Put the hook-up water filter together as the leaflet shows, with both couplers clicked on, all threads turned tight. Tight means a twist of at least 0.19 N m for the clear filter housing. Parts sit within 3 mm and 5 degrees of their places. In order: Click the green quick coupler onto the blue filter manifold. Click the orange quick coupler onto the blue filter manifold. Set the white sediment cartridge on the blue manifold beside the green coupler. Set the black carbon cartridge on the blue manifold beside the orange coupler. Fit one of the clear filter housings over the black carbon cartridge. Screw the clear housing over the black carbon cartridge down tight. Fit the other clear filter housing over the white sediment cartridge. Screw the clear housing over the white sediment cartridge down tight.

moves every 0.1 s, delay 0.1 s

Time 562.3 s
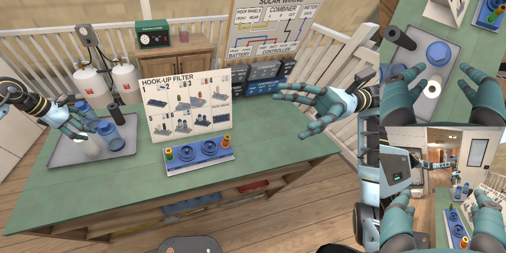C550 R562561317401507488488494599112t519434631i519566631m481566631r481434631e604596258 L399607340535591523556500417061t519539631i519461631m481461631r481539631e376568252

L465520498501499500500
L481515498
hold
hold
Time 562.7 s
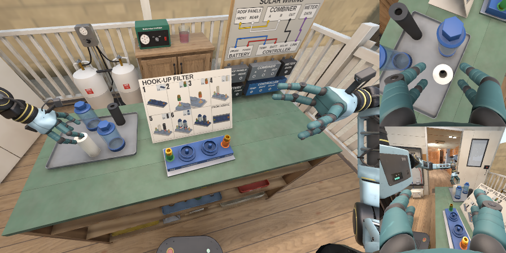C550 R562561317401507488488494599112t519434631i519566631m481566631r481434631e604596258 L388612340536590525557500418061t519539631i519461631m481461631r481539631e376568250

hold
hold
L502509498
L502519498
L502529498
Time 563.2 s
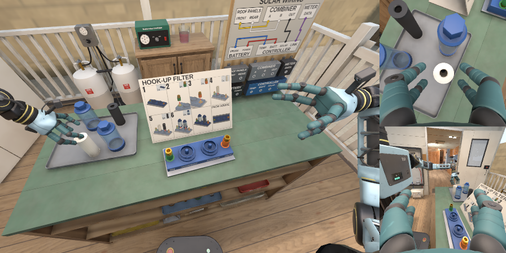C550 R562561317401507488488494599112t519434631i519566631m481566631r481434631e604596258 L387614340535590525557500418061t519539631i519461631m481461631r481539631e375568250

L501532498
L501529498
L501523498
L501514499
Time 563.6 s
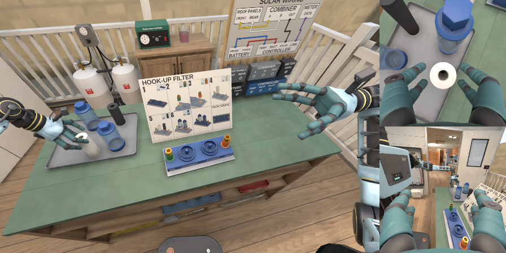C550 R562561317401507488488494599112t519434631i519566631m481566631r481434631e604596258 L387623339535590525557500418061t519539631i519461631m481461631r481539631e376571249

hold
hold
hold
hold
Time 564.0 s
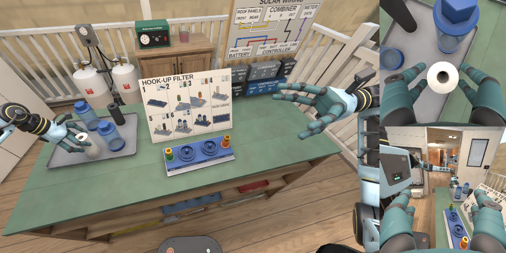C550 R562561317401507488488494599112t519434631i519566631m481566631r481434631e604596258 L388626339535590525557500418061t519539631i519461631m481461631r481539631e377572250

Lt500494500i500506500m500506500r500494500
Lt500488500i500512500m500512500r500488500
Lt500488500i500512500m500512500r500488500
Lt500488500i500512500m500512500r500488500
Lt500498500i500503500m500503500r500497500
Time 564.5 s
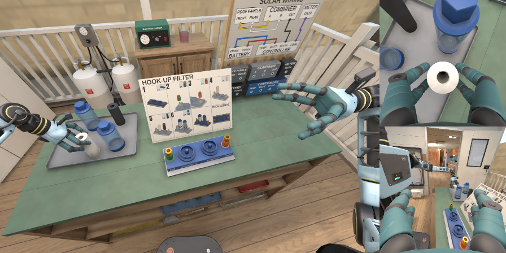C550 R562561317401507488488494599112t519434631i519566631m481566631r481434631e604596258 L388626339535590525557500418042t519529631i519470631m481470631r481530631e377572250

L500498499t500495499i500508498m500508498r500492498
L500490499t500492497i500514496m500514496r500487496
L500478499t500489497i500517495m500517495r500484495
L501461499
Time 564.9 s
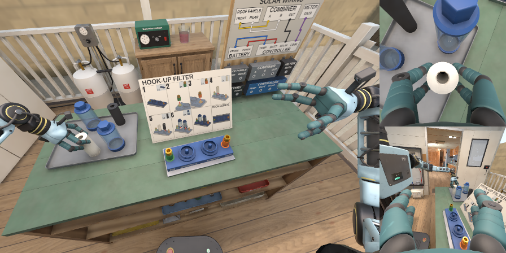C550 R562561317401507488488494599112t519434631i519566631m481566631r481434631e604596258 L388626339535590525557500418033t519524631i519475631m481475631r481525631e377572250

L501446498
L501435499
L501430499
L501431499
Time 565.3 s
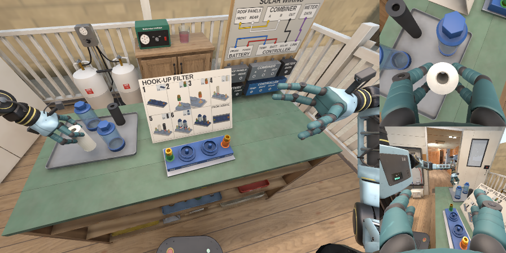C550 R562561316401507488488494599112t519434631i519566631m481566631r481434631e604596258 L388612340535590525557500418032t519523630i519476631m481476631r481525631e375567249

L503437498
L513447498499500500500
L526458498
L545469498500499500500
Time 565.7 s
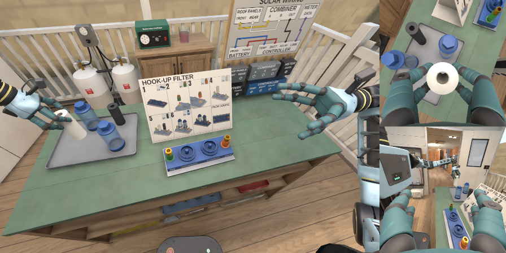C550 R562561317401507488488494599112t519434631i519566631m481566631r481434631e604596258 L389590339535590525557500418031t519523630i519476631m481476631r481525631e375563253

L559478498500499500500
L569486496500499500500
L573492495500499500500
L574497492500499500500
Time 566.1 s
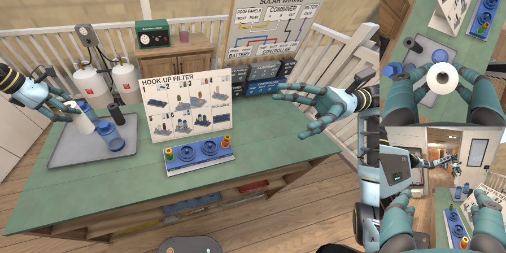C550 R562561317401507488488494599112t519434631i519566631m481566631r481434631e604596258 L404583339534591525558500419031t519523630i519476631m481476631r481525631e376564256

L575500491500498499500
L575504488500498499500
L575506487500498499500
L574509487499498500500
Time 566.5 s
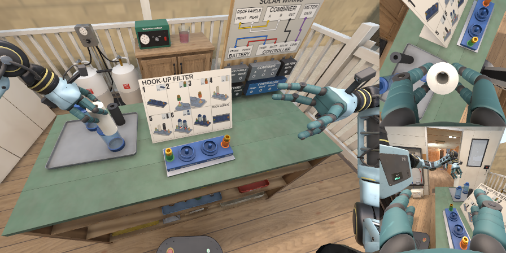C550 R562561316401507488488494599112t519434631i519566631m481566631r481434631e604596258 L427583337533591525560501420031t519523630i519476631m481476631r481525631e379567261

L574512488499498500500
L573514489500498500500e530520533
L573517491500498500500
L572519493500498499500
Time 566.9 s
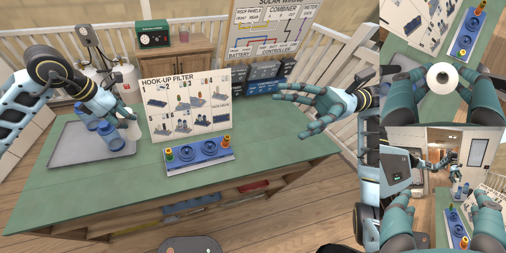C550 R562561316401507488488494599112t519434631i519566631m481566631r481434631e604596258 L453587333531592525562500422031t519523630i519476631m481476631r481525631e389574273

L571522496500498499500
L570525498500498499500
L568527500500498500500
L565530502500498500500
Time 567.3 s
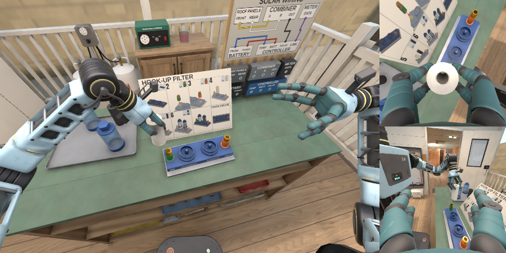C550 R562561316401507488488494599112t519434631i519566631m481566631r481434631e604596258 L475594332531592526564500423031t519523630i519476631m481476631r481525631e402579283

L559532502
L545532501
L530528500
L515519499e513510500
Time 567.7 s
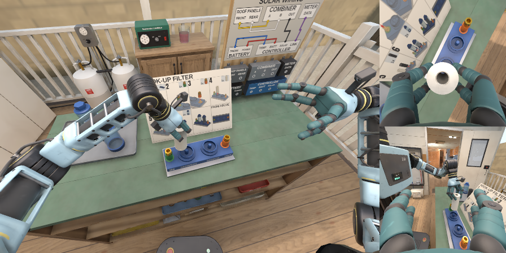C550 R562561316401507488488494599112t519434631i519566631m481566631r481434631e604596258 L493604333530592526565500424031t519523630i519476631m481476631r481525631e413582288

hold
L501504499500499500500
hold
hold
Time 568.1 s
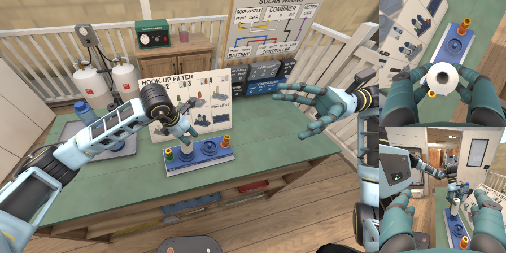C550 R562561316401507488488494599112t519434631i519566631m481566631r481434631e604596258 L496608333530592526565500424031t519523630i519476631m481476631r481525631e415584287

hold
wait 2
L498499499
L497499499
hold
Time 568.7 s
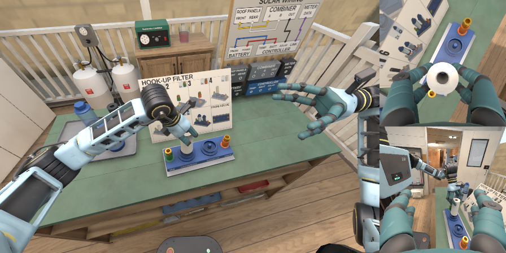C550 R562561316401507488488494599112t519434631i519566631m481566631r481434631e604596258 L496608333530592526566500425031t519523630i519476631m481476631r481525631e415584287

hold
hold
L499499499
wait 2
L499502498501500500500
L499504497
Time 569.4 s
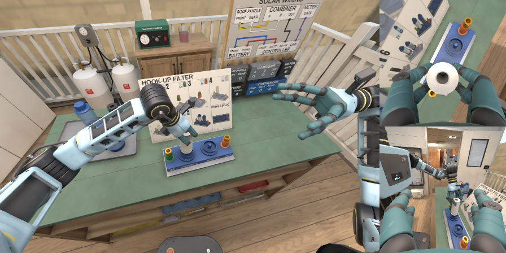C550 R562561316401507488488494599112t519434631i519566631m481566631r481434631e604596258 L495608333530592526566500425031t519523630i519476631m481476631r481525631e414584287

L499508497
L499510498
L499512498
L499513499
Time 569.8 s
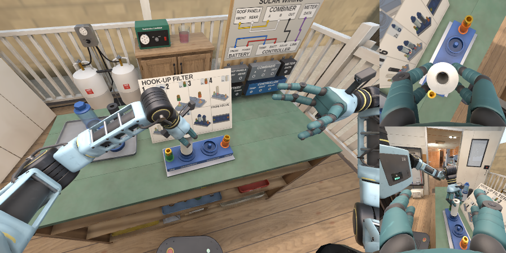C550 R562561316401507488488494599112t519434631i519566631m481566631r481434631e604596258 L495611333530592527566501425031t519523630i519476631m481476631r481525631e414585287

L499513499
L499512499
L499510499
L499508498
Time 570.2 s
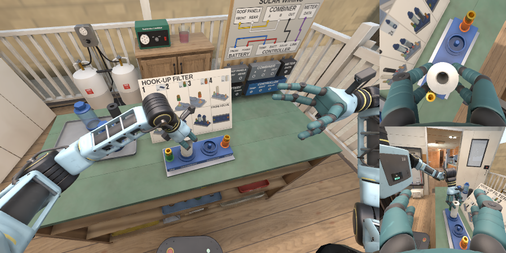C550 R562561316401507488488494599112t519434631i519566631m481566631r481434631e604596258 L495615333529592527566501425031t519523630i519476631m481476631r481525631e413586285

L499505498
hold
hold
L499500499
hold
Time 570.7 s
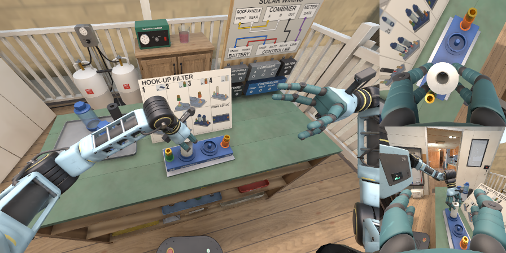C550 R562561316401507488488494599112t519434631i519566631m481566631r481434631e604596258 L495616333529592527566501425032t519524630i519475631m481476631r481525631e413587285

hold
Lt500496499i500508498m500508498r500492498
Lt499500500i500499500m500499500r500500501
Lt500502500i500498500m500498500r500502500
L499499499t500504500i500496500m500496500r500504500
L499491499t500511500i500490500m500490500r500511500
L499480499t500515500i500487500m500486500r500513500
L497466500t500510500i500490500m500490500r500510500
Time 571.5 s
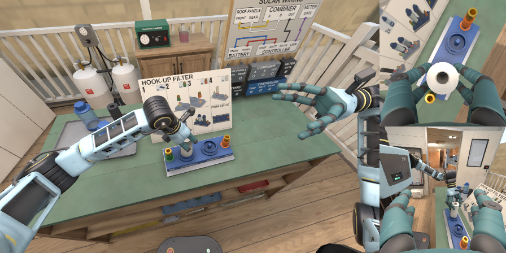C550 R562561316401507488488494599112t519434631i519566631m481566631r481434631e604596258 L495615333529592527566501425047t519532631i519468631m481469631r481532631e413586285

L493458502r500505500
L480458510i500498500
L465464519501498500500e485485501
L450474527501497499500e477488494
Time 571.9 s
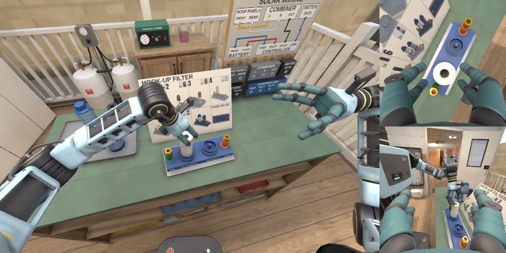C550 R562561316401507488488494599112t519434631i519566631m481566631r481434631e604596258 L494605334530592527566501425061t519539631i519461631m481462631r481539631e413582288

L441483532501495499500e473490490
L436491535501494499500e472491487
L434497536501493499500e474493486
L435501536501491499500
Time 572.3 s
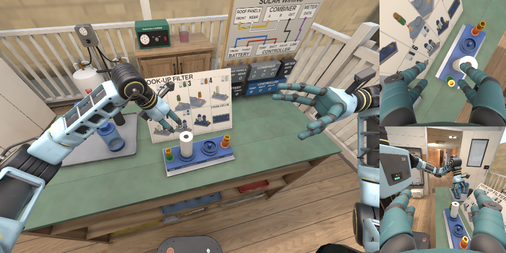C550 R562561316401507488488494599112t519434631i519566631m481566631r481434631e604596258 L477598343529591529569501427061t519539631i519461631m481461631r481539631e405579285

L435504536501489499500
L435505536502488499500
L435507535502487499500
L435509535503485499500
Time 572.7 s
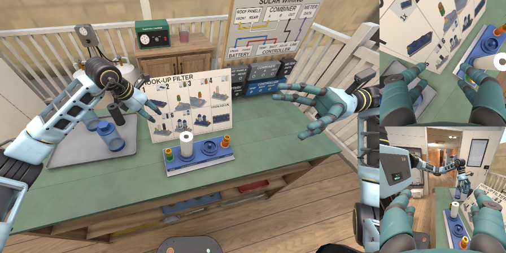C550 R562561316401507488488494599112t519434631i519566631m481566631r481434631e604596258 L455599357527590533577500436062t519539631i519461631m481461631r481539631e397576280

L435511535503484498500
L435512535503483498500
L436513535503482499500
L436514535503482499500
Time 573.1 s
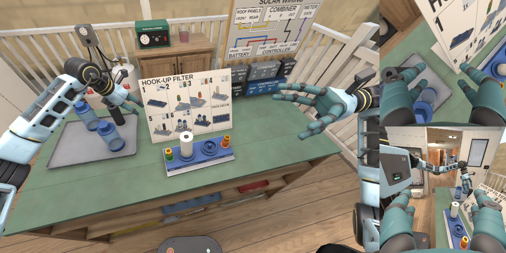C550 R562561316401507488488494599112t519434631i519566631m481566631r481434631e604596258 L435603369524589539586499450062t519539631i519461631m481461631r481539631e394575278

L437516535504483499500
L439517534504484499500
L444518532503486500500
L455518526503490500500
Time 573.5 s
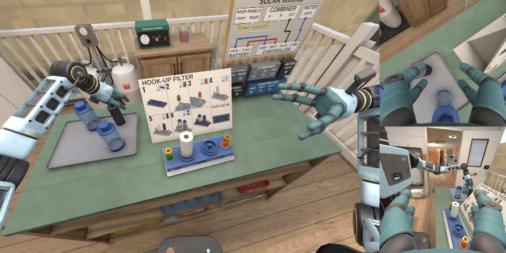C550 R562561316401507489488494599112t519434631i519566631m481566631r481434631e604596258 L415608380518587545594499466062t519539631i519461631m481461631r481539631e396574281

L467516518502493501500
L481511510
hold
hold
